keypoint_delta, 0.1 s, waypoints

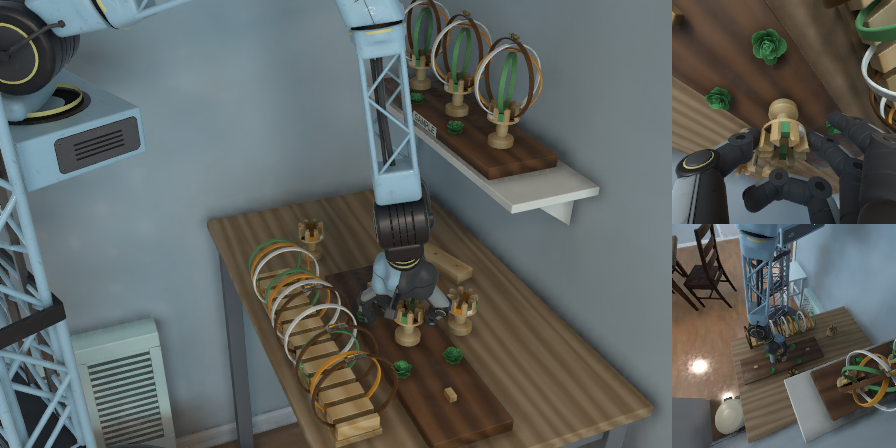R 136 854 1103, 12 93 35, -92 -3 39, 56, tips 0 -41 176, 30 66 178, 0 38 180, -30 -25 119. Base. Camera 949, 0 51 86, 100 0 0

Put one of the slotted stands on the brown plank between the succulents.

R501499500486500505512500494t500496499i500500500m500500499r500500500
